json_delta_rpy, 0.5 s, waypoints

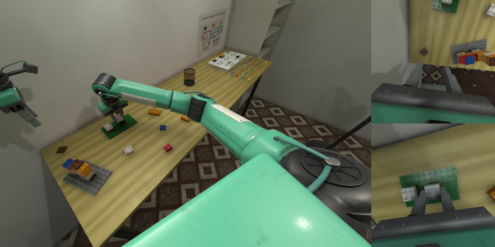R 721 -3 63, 24 7 -97, 27 -96 0, 31. L 675 236 213, 0 0 -100, -96 -27 0, 48. Base. Camera 125 -40 549, 58 -35 -73, -51 -86 0

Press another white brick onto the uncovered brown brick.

{"right": {"position": {"x": 2.0, "y": -2.6, "z": -0.1}, "grip": 0.19}, "left": {"position": {"x": 0.3, "y": -2.0, "z": 0.6}}}
